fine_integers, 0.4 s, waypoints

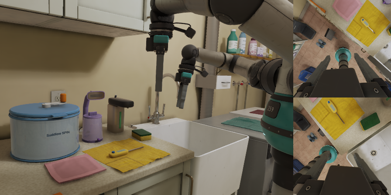R 305 -320 196, 13 11 -99, 4 -99 -11, 80. L 401 -13 299, 0 0 -100, 0 -100 0, 80. Camera 402 639 352, 5 -99 -13, -100 -5 4
30488,-32007,19628,-30245,-507,-1969,8000,40085,-1338,29935,31410,21,12,8000

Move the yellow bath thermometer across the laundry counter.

41124,-28908,12885,-28500,-4128,-5219,8000,40099,-1325,29922,31416,30,9,8000
